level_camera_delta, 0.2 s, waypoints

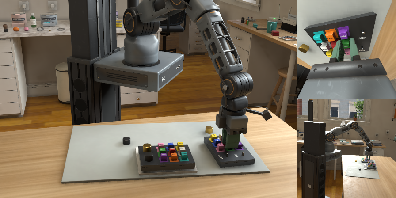R 259 537 957, 0 100 0, 17 0 -98, 20. Base. Camera 1392, 0 38 92, 100 -1 0

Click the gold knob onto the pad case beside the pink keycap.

R499487505500500500518 B500500500
